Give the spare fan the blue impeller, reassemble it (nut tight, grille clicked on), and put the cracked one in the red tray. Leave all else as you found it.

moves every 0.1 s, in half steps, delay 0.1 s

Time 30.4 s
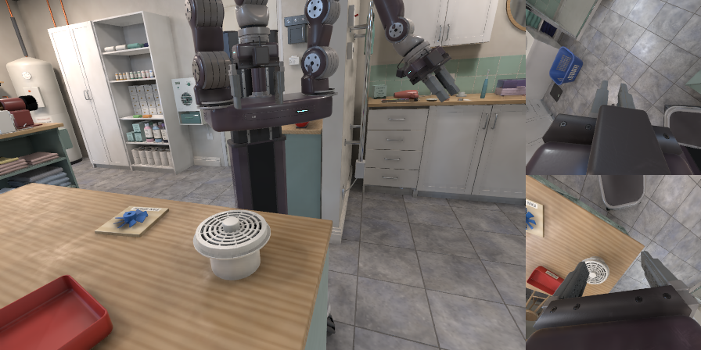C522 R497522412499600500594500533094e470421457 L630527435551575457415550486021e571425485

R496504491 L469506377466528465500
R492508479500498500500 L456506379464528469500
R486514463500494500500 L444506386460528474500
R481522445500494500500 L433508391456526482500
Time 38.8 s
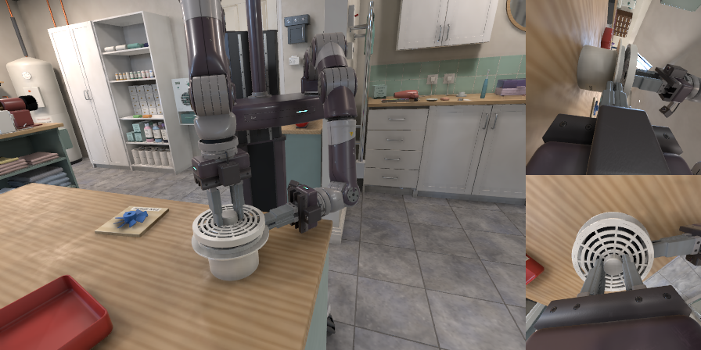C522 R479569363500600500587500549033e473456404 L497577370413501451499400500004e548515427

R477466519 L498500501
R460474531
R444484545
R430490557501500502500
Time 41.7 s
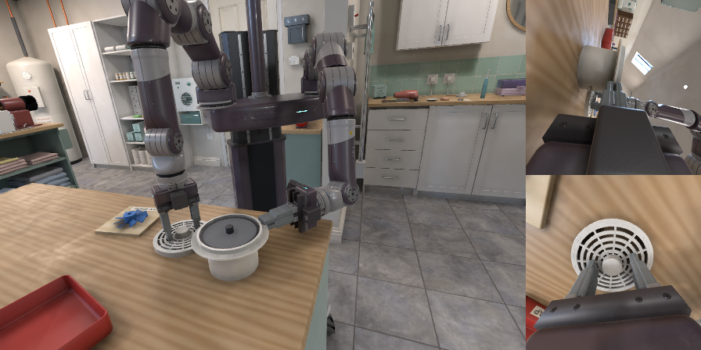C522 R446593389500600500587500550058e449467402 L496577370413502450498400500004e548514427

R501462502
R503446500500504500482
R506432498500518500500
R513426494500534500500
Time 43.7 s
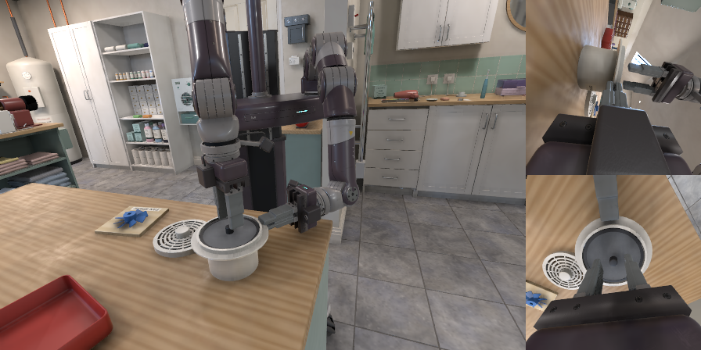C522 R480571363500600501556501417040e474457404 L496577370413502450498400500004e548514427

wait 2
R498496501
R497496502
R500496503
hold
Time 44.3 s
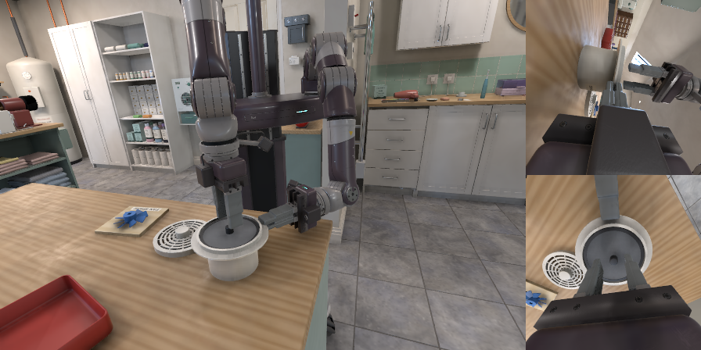C522 R479571363500600501556501417040e473457404 L496577370413502450498400500004e548514427

hold
R497506500
R494512499
R496518501
R498520501
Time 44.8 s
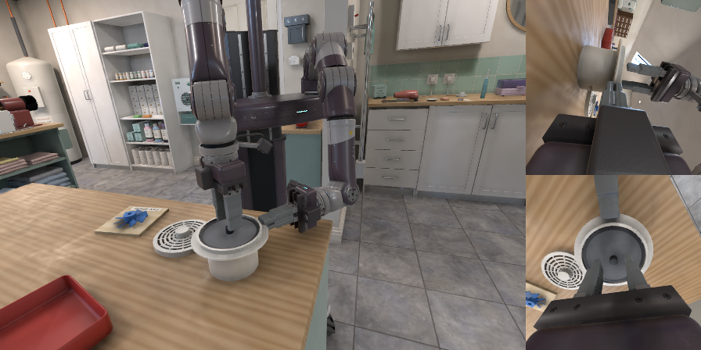C522 R479572363500600501556501417040e473458403 L496577370413502450498400500004e548514427

R500516503
R500510503
R501504502
hold
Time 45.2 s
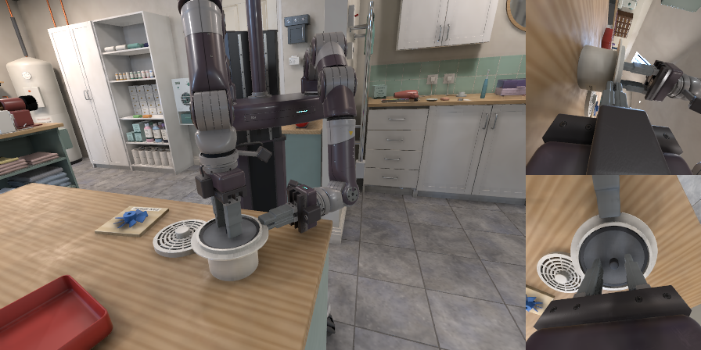C522 R479576363500600501556501417040e473461402 L496577370413502450498400500004e548514427

hold
R501498502498500501460
hold
hold
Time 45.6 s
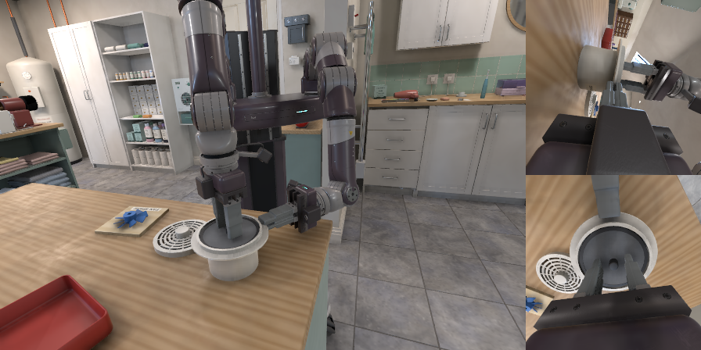C522 R479576363500600500556500417031e473461402 L496577370413502450498400500004e548514427

R500498503
hold
hold
hold
R501488502
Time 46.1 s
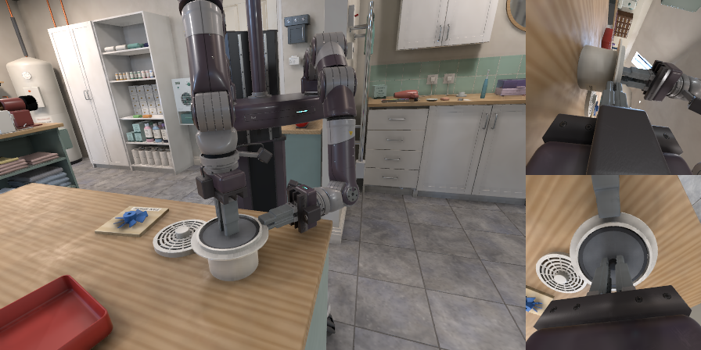C522 R479576363500600500556500417014e473461402 L496577370413502450498400500004e548514427

R501478502
R498466501
R493456500
R479458495
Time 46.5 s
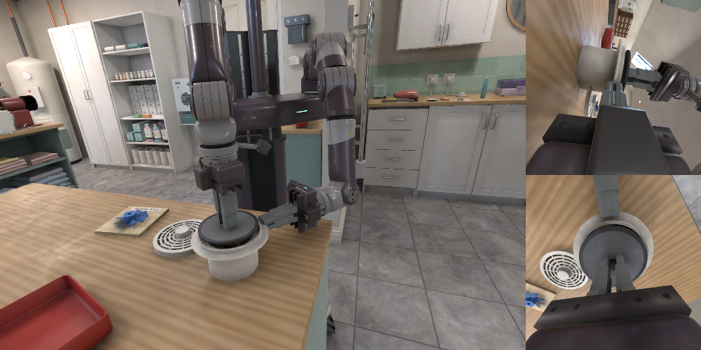C522 R478571363500600500556500417014e473458403 L496577370413502450498400500004e548514427

R462466488
R440478481
R422484477500500500500
R413490474
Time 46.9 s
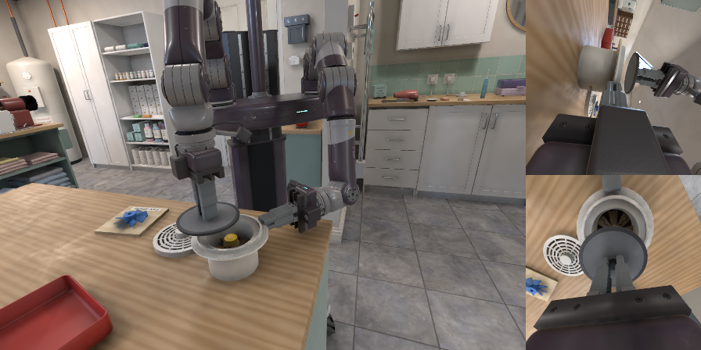C522 R468564359500600500556500417014e467454405 L496577370413502450498400500004e548514427

R412496472
R422500477
R438504482
R454518486
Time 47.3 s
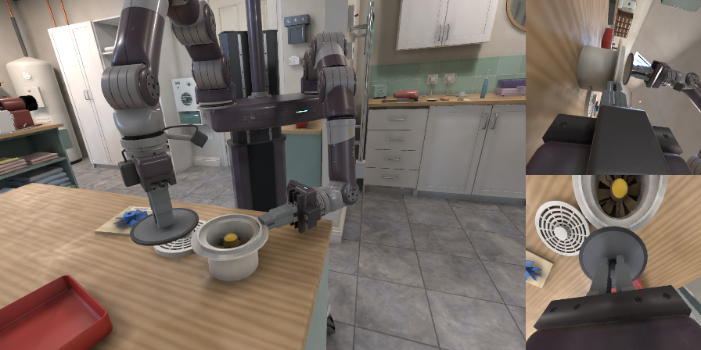C522 R450564354501600500556500417014e456457403 L496577370413502450498400500004e548514427

R466536490
R475558493
R482576496
R492580499
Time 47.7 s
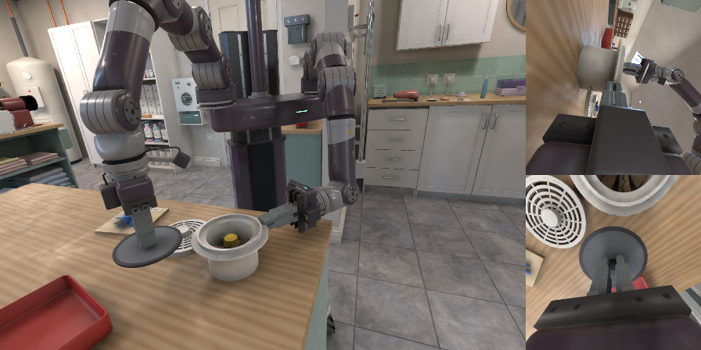C522 R443572351500600501556500417014e451465399 L496577370413502450498400499004e548514427

R498574501
R502558503
R504544502
R504530502
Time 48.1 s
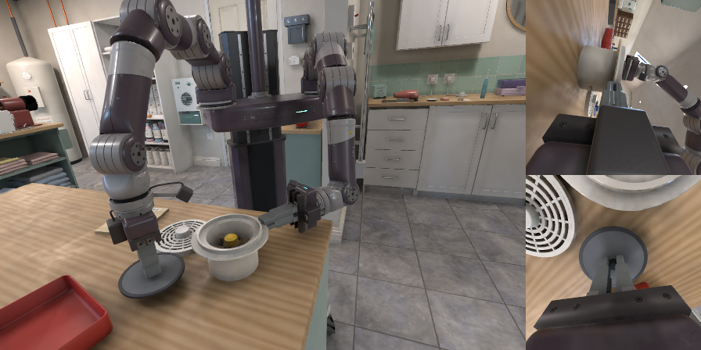C522 R442588351500600501556500417014e450477395 L496577370413502450498400499004e548514427

R502522503
R501512502
R501508502
hold
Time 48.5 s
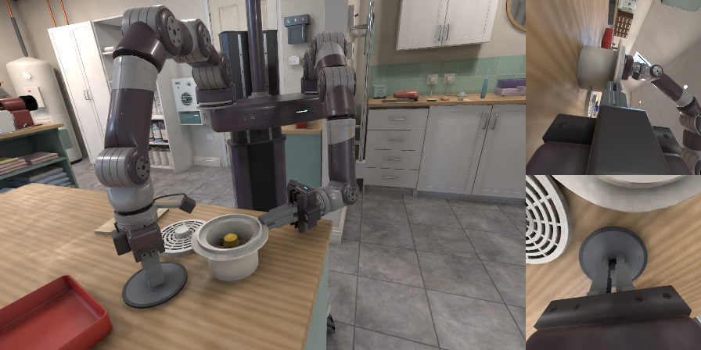C522 R442594351500600500556500417014e450482394 L496577370413502450498400500004e548514427

R501500502500500500526
R501498502
hold
hold
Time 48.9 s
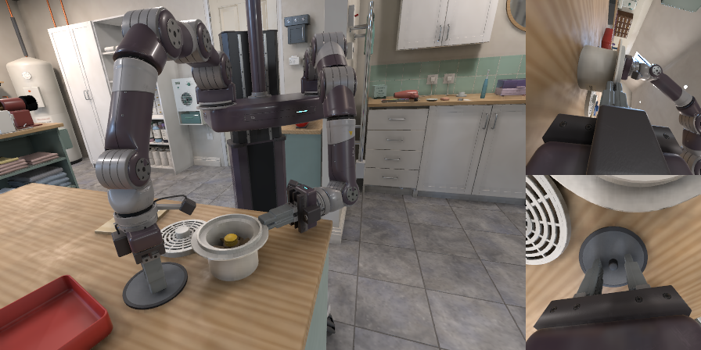C522 R442595351500600500556500417040e450483393 L496577370413502450498400500004e548514427

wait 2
R501488502
R501476502
R501458504
R501444504500506500500
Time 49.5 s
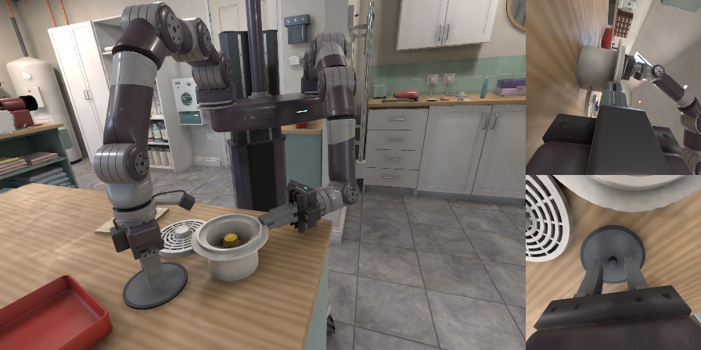C522 R442591351500600500556500417040e450481394 L496577370413502450498400500004e548514427

R505430504500520500500
R511426505500536500500
R516440506500552500500
R521458509502564499500
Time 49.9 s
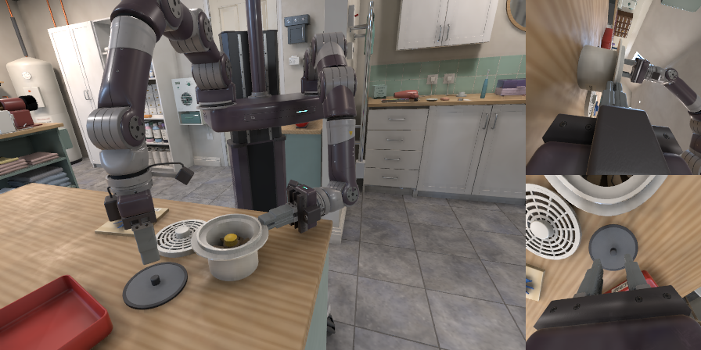C522 R443577351500600500538500408040e451469397 L496577370413502450498400500004e548514427

R532476514502568499500
R546490516500568500500
R564498521500570500500
R580498527499570498500
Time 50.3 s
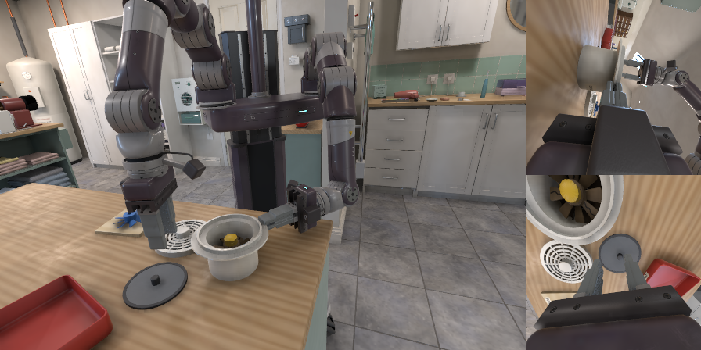C522 R452573354500600500488500401040e455463400 L496577370413502450498400500004e548514427

R588498531500570497500
R589498532502568499500
R578498528500566500500
R562498522499562498500
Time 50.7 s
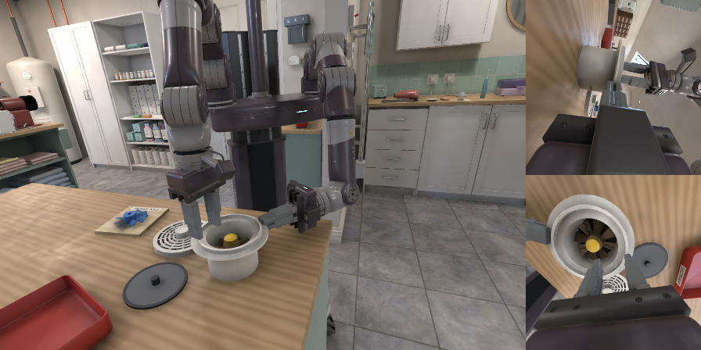C522 R470573360499600500440500420040e466460402 L496577370413502450498400500004e548514427

R543498516500548497500
R527498510502530499500
R512498506500514500500
hold
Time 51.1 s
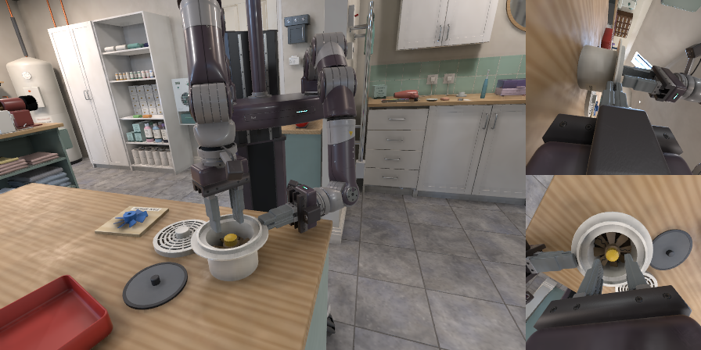C522 R479573363500600500418500443040e473459403 L496577370413502450498400500004e548514427

hold
R501498502
R501500502
R501508502
R500518503
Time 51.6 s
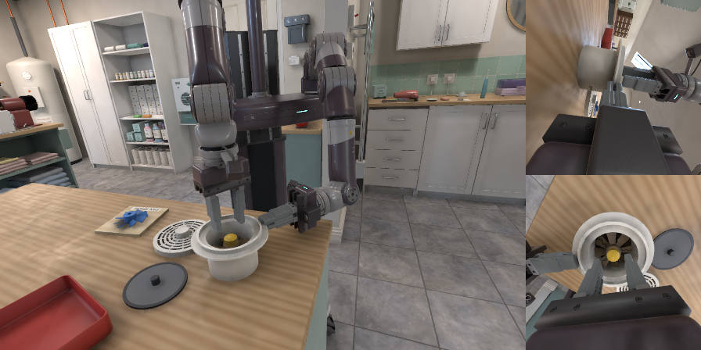C522 R479573363500600500418500443040e473459403 L496577370413502450498400500004e548514427

R500526503
R501532502
R501528502
R501522502
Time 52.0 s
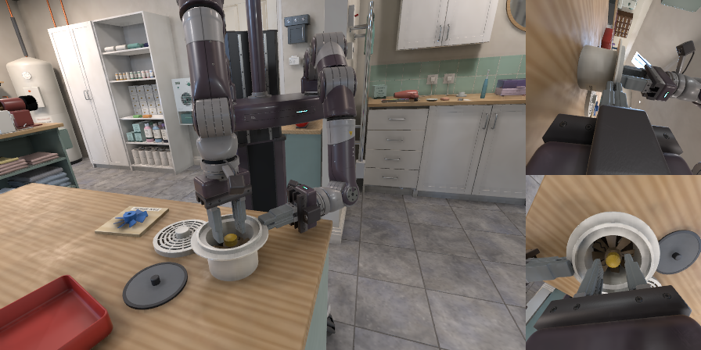C522 R479580363500600500418500443040e473463401 L496577370413502450498400500004e548514427

R501514502
R500508503
hold
hold
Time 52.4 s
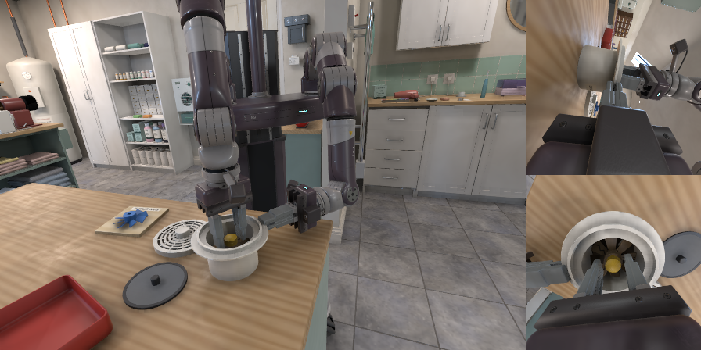C522 R479583363500600500418500443040e473466400 L496577370413502450498400500004e548514427

R501498502500502500460
hold
hold
hold
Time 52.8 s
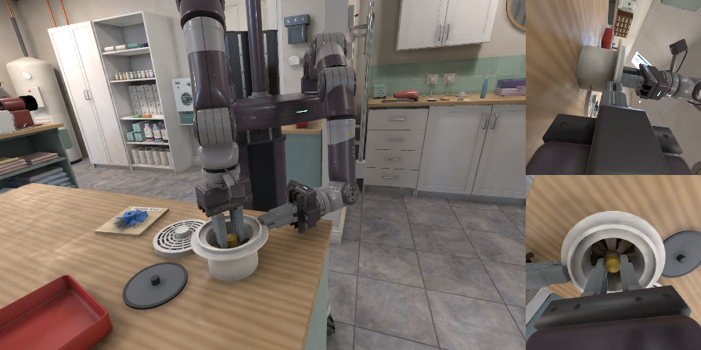C522 R479583363500600500417500444026e473466400 L496577370413502451498400500004e548514427

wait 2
R501498502500476500500
R501498502500452500500
R501498502500444500500
R501498502500442500500
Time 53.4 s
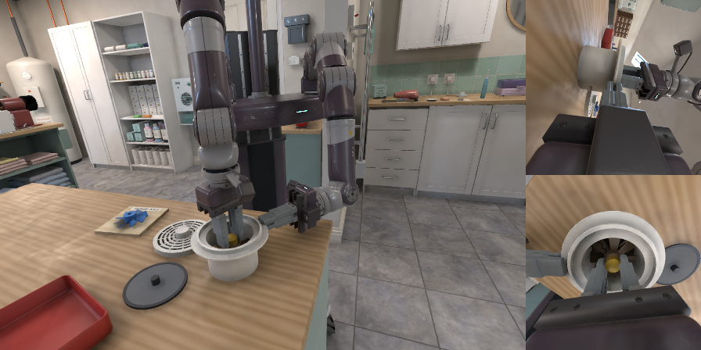C522 R479583363500600500432500426025e473466400 L496577370413502450498400500004e548514427

R501498502500424500500
R501498502500402500500
R501498502500394500500
R501498502498392501500
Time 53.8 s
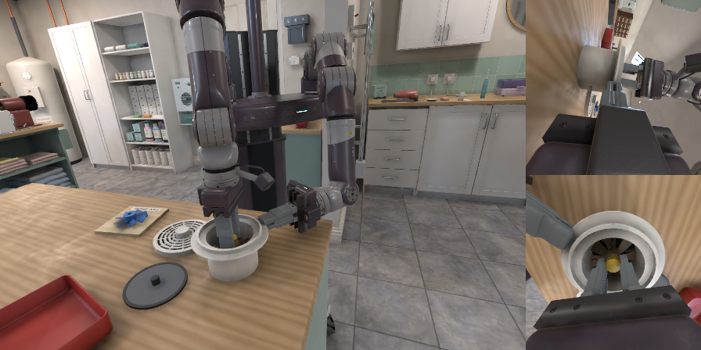C522 R478583363500600500479500402025e473466400 L496577370413502450498400500004e548514427

R502498503498392501500
R502498503498392501500
R501498504498390501500
R501498504500390500500
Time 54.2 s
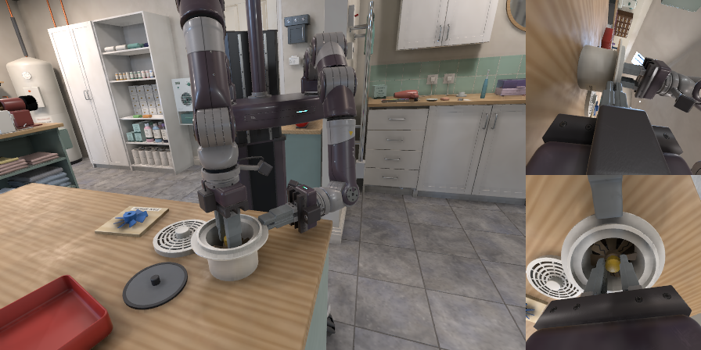C522 R479583363500600500566500425025e473466400 L496577370413502451498400500004e548514427

R501498504500392500500
R501498504500392500500
R501498504498392501500
R500498503498392501500
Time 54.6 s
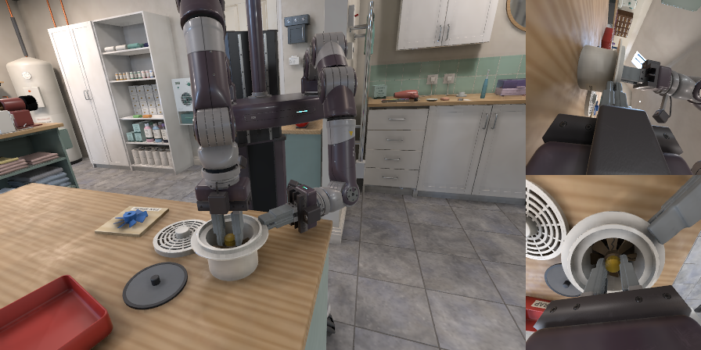C522 R479583363500600500599500487025e473466400 L496577370413502451498400500004e548514427

R500498503500392500500
R500498503501392502500
R500498503500392503500
R498498504498390501500
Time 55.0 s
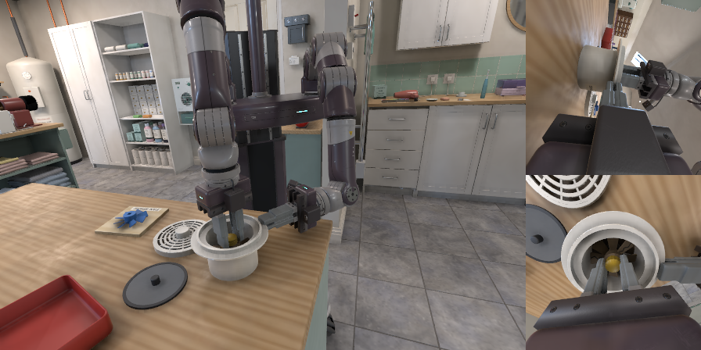C522 R479583363500600500570500572025e473466400 L496577370413502451498400500004e548514427

R498498504498390501500
R498498501498392501500
R498498501498392501500
R498498501497390502500
